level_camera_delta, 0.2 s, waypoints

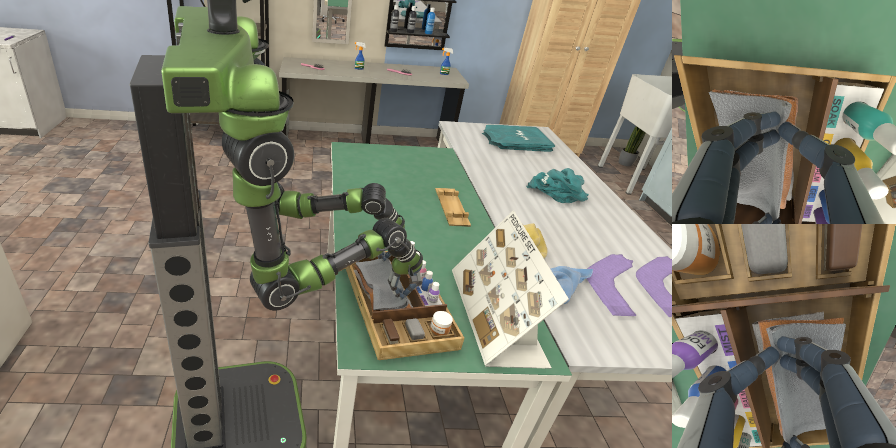R 264 959 1082, -1 100 0, -98 0 -21, 0, tips 0 -14 143, 12 1 145, -12 2 145. L 234 960 1268, 0 100 0, 98 0 20, 0, tips 0 3 143, 12 -12 144, -12 -11 146. Base. Camera 1866, 4 56 83, 100 -7 0

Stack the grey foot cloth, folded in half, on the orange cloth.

R505509500500500500500t500516492i500487494m500486492 L505509502500500500500t500484491i500509497m500516494
